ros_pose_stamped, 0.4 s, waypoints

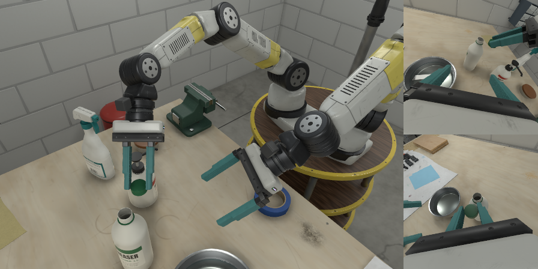R 835 21 252, 43 56 -71, 79 -62 0, 36. L 709 145 230, 72 -35 -60, -37 -93 9, 110. Camera 989 445 791, -46 -58 -67, -79 62 1
right_pose: {position: {x: 0.8351, y: 0.0209, z: 0.2520}, orientation: {x: -0.832, y: -0.403, z: -0.343, w: 0.168}}
right_gripper: {position: 0.0365}
left_pose: {position: {x: 0.7091, y: 0.1449, z: 0.2299}, orientation: {x: 0.881, y: -0.148, z: 0.432, w: 0.124}}
left_gripper: {position: 0.1100}

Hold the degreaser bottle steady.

right_pose: {position: {x: 0.8658, y: 0.0296, z: 0.2527}, orientation: {x: -0.830, y: -0.404, z: -0.345, w: 0.171}}
right_gripper: {position: 0.0265}
left_pose: {position: {x: 0.7315, y: 0.1346, z: 0.2122}, orientation: {x: 0.849, y: -0.163, z: 0.482, w: 0.139}}
